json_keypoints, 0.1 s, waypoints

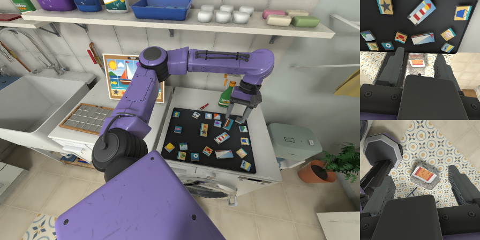R 258 -561 464, 0 0 -100, 0 -100 0, 94. L 492 165 193, -22 -12 -97, 49 -87 0, 54. Base. Head 50 52. Camera 98 57 609, 39 47 -79, 77 -64 0
{"right": {"points": [257.7, -561.2, 583.8, 257.6, -504.3, 463.7, 257.7, -618.3, 463.8]}, "left": {"points": [518.7, 180.3, 309.4, 510.6, 133.2, 193.3, 474.0, 197.5, 193.4]}, "base": [0.0, 0.0, 0.000], "head": [0.877, 0.915]}

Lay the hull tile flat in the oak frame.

{"right": {"points": [257.8, -561.4, 583.7, 257.8, -504.5, 463.6, 257.9, -618.5, 463.7]}, "left": {"points": [531.6, 186.6, 289.6, 522.2, 141.3, 173.6, 488.1, 201.1, 173.5]}, "base": [0.0, 0.0, 0.001], "head": [0.875, 0.915]}
